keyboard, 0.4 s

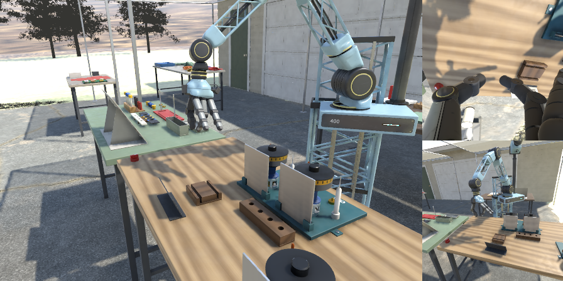R -68 311 1069, -10 98 -14, 53 -7 -85, 26, tips 0 -26 176, 30 123 159, 0 24 178, -30 125 157. Base. Camera 1362, -1 33 94, 100 3 0

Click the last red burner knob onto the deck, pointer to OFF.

> a100 f1 w38 q1 x1
